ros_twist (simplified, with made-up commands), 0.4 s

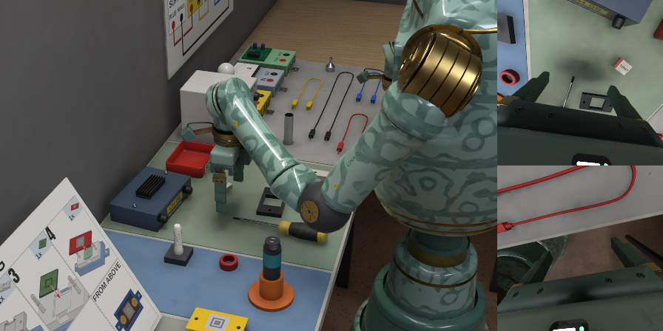R 147 -368 8, 0 0 -100, 0 -100 0, 110. L 431 84 63, 0 0 -100, 0 -100 0, 110. Base. Camera 56 1288 900, 23 -82 -52, -96 -27 1

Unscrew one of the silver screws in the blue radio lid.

right_twist: {linear: {x: 0.001, y: 0.000, z: -0.032}, angular: {x: 0.00, y: 0.00, z: 0.00}}
right_gripper: {position: 0.110}
left_twist: {linear: {x: 0.000, y: 0.001, z: -0.033}, angular: {x: 0.00, y: 0.00, z: 0.00}}
left_gripper: {position: 0.110}
cmd_vel: {linear: {x: 0.000, y: 0.000}, angular: {z: 0.000}}
